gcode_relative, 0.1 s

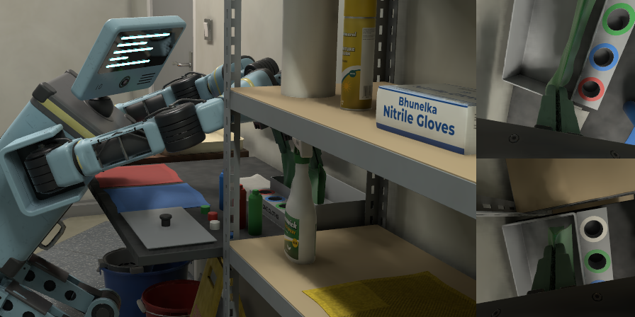R 735 -209 164, 28 -16 -95, -90 -39 -20, 3. L 670 -30 163, 31 -1 -95, -89 -37 -28, 3. Base. Camera 533 -1975 576, 1 98 -22, 100 0 1

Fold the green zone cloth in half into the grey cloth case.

T1 G91 G1 X-1.6 Y-0.5 Z-8.4 A-0.3 B0.9 C-0.2 S0.0
T2 G91 G1 X-1.6 Y-0.2 Z-8.7 A0.6 B0.6 C0.0 S0.1
